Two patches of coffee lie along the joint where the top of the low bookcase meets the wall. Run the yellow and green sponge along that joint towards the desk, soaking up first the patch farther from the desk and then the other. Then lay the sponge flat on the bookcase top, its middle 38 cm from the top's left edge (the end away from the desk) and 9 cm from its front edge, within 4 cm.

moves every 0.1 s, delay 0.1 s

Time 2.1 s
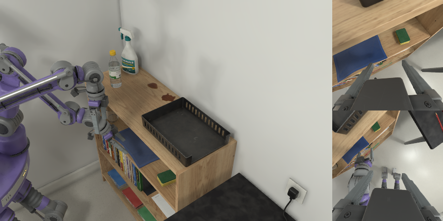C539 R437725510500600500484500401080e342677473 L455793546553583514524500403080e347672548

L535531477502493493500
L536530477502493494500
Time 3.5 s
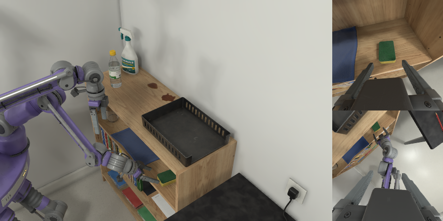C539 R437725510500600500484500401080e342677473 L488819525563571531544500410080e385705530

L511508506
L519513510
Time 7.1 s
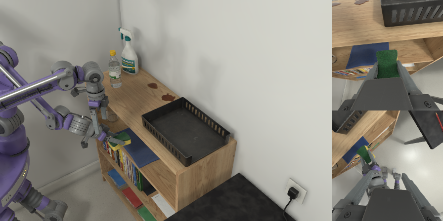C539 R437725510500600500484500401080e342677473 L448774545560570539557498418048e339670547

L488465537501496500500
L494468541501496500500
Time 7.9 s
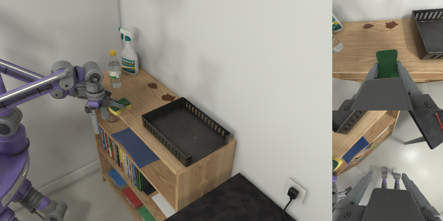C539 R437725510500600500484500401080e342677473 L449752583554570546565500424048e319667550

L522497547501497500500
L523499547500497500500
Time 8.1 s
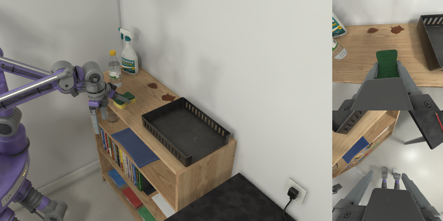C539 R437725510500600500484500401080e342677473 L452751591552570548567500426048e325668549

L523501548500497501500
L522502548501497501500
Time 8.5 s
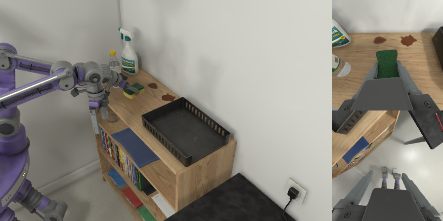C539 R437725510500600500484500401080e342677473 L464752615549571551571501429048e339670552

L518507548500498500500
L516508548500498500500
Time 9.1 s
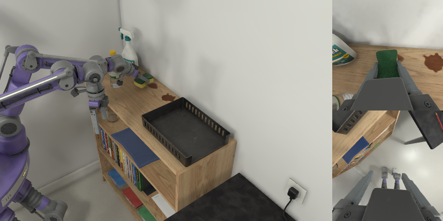C539 R437725510500600500484500401080e342677473 L474757646547571552574501433048e358678565

L503506524
L501504517
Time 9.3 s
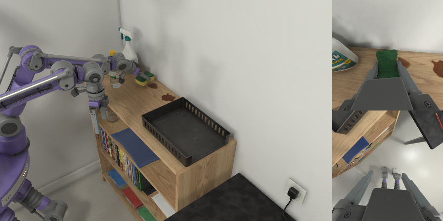C539 R437725510500600500484500401080e342677473 L475759653547571553574501433048e361681568

L500502509
hold
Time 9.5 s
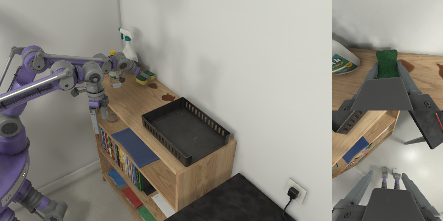C539 R437725510500600500484500401080e342677473 L475759655547571553574501433048e362682570

hold
hold
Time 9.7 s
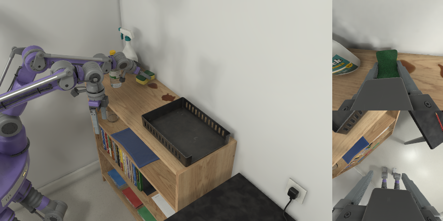C539 R437725510500600500484500401080e342677473 L475760656547571553574501433048e363682570

hold
L502505500
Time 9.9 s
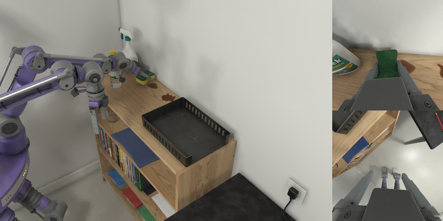C539 R437725510500600500484500401080e342677473 L475760656547571553574501433048e363682570

L504509501500500499500
L505511502
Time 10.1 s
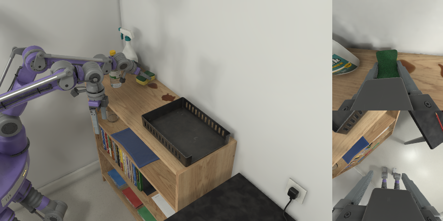C539 R437725510500600500484500401080e342677473 L475761656547571553574500433048e363683571

L505511502
L505509499
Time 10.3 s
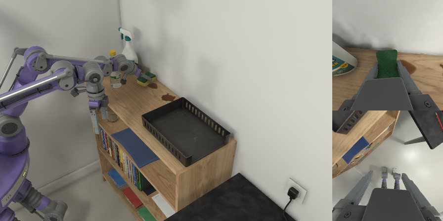C539 R437725510500600500484500401080e342677473 L476764656548570553574500433048e364684571

L506506495
L509504489
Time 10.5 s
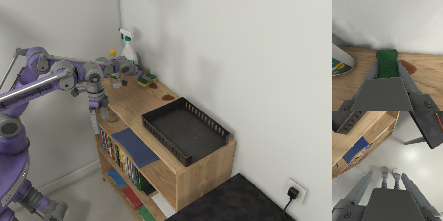C539 R437725510500600500484500401080e342677473 L478765656548570553574500433048e365685572

L512502484499501500500
L515501482499502500500
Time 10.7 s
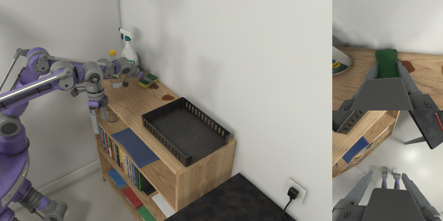C539 R437725510500600500484500401080e342677473 L479766653548570553574500433048e366685571

L515501481500503500500
L514501481500504500500
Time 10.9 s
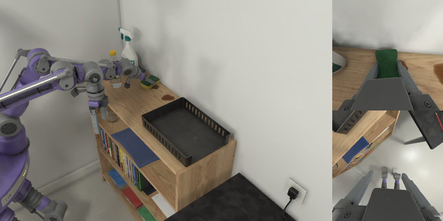C539 R437725510500600500484500401080e342677473 L483766650548570552573500432048e367686571

L514501481499504500500
L515501481499505500500
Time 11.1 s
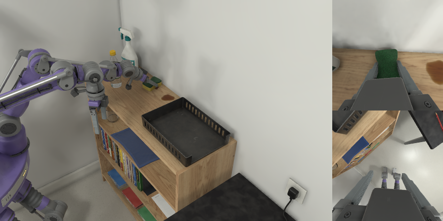C539 R437725510500600500484500401080e342677473 L485766646550570550571500430048e368686570

L516501481500505500500
L515501481500505500500
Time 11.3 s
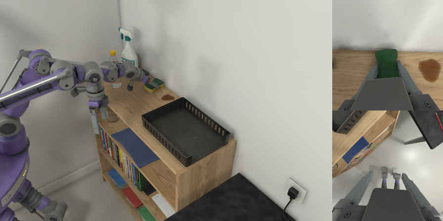C539 R437725510500600500484500401080e342677473 L489766642552571548569500427048e369686569

L515501481500506500500
L515501481499505500500
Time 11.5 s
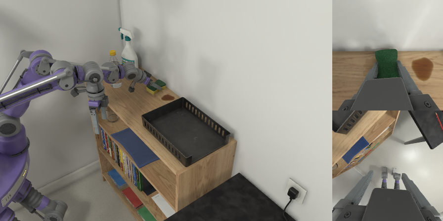C539 R437725510500600500484500401080e342677473 L492766638553571547566500425048e369687568

L515501481499505500500
L515501481500504500500
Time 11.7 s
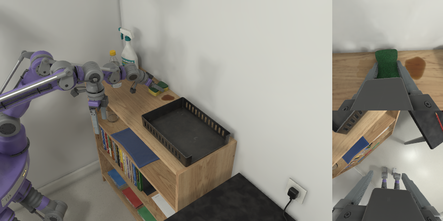C539 R437725510500600500484500401080e342677473 L495766634555571545563500422048e370687568

L515501481500503500500
L515501481499503500500
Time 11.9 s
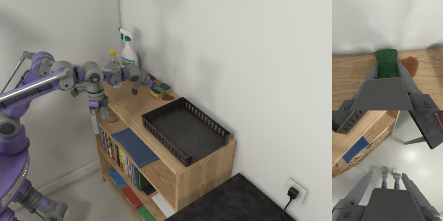C539 R437725510500600500484500401080e342677473 L498766630556571543561500421048e371688567

L514501481
L514501481500501500500
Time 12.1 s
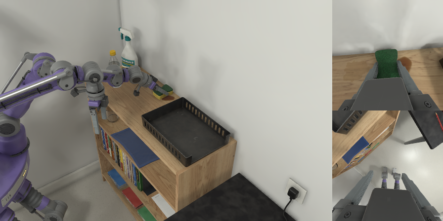C539 R437725510500600500484500401080e342677473 L501766626557571542559500420048e373689566

L514501481
L514501481
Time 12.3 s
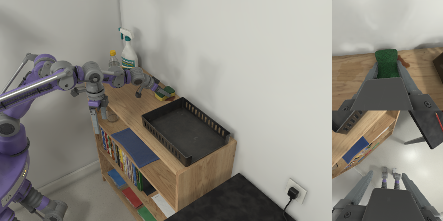C539 R437725510500600500484500401080e342677473 L504766622557571542559500419048e374690565

L514501481
L514501481
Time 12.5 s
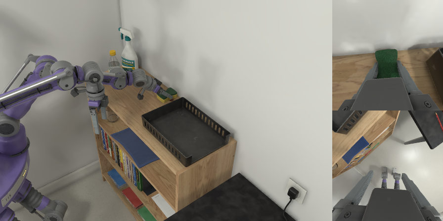C539 R437725510500600500484500401080e342677473 L507766618557571542559500419048e375691564

L514501481
L512501484
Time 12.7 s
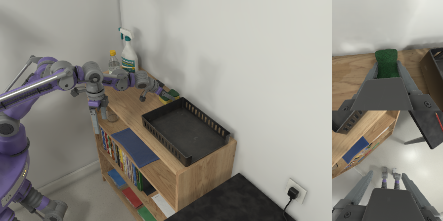C539 R437725510500600500484500401080e342677473 L510766614557571542559500419048e377692563

L508501489
L504501494
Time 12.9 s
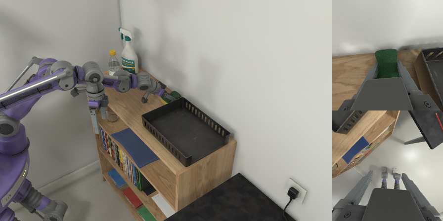C539 R437725510500600500484500401080e342677473 L512766611557571542559500419048e378694562

hold
L501501499
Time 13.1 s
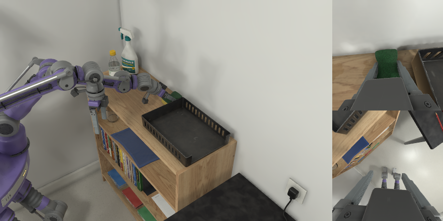C539 R437725510500600500484500401080e342677473 L512766610557571542559500419048e379694562

hold
L500500499
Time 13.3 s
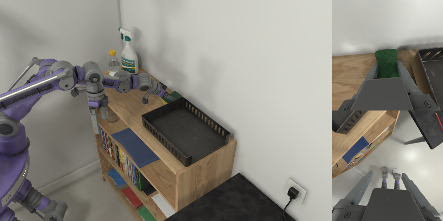C539 R437725510500600500484500401080e342677473 L512766610557571542559500419048e379694562

L495493498
L488487497
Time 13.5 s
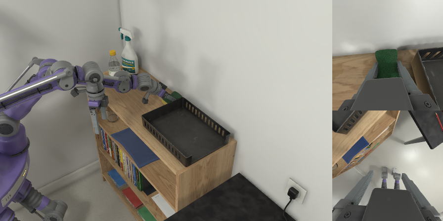C539 R437725510500600500484500401080e342677473 L512765610557571542559500419048e379694562

L477486496
L466489495
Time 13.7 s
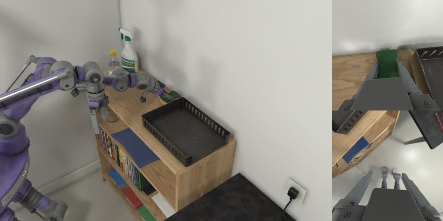C539 R437725510500600500484500401080e342677473 L509762609557571542559500419048e376691561

L456494494
L450497494
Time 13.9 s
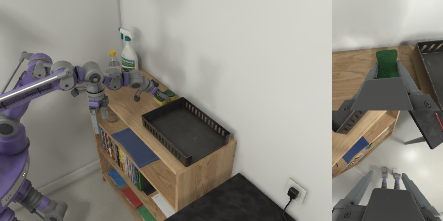C539 R437725510500600500484500401080e342677473 L500760608557571542559500419048e370686559

L448498493
L448499492
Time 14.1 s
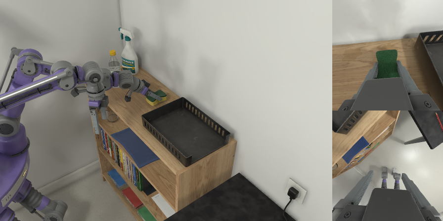C539 R437725510500600500484500401080e342677473 L489759606557570542559500419048e361680558

L449499492
L453500493
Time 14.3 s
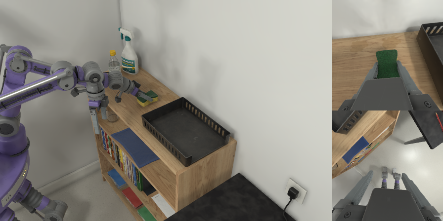C539 R437725510500600500484500401080e342677473 L477759604558570542559500419048e352675555

L461506494
L470511495
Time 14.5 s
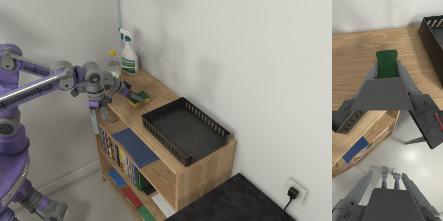C539 R437725510500600500484500401080e342677473 L467759603558570542559500419048e344671553

L483513497
L493513499
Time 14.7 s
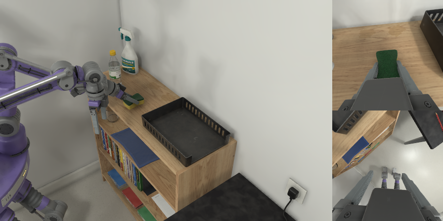C539 R437725510500600500484500401080e342677473 L462762602557570542559500419048e339670552

L498509500
hold
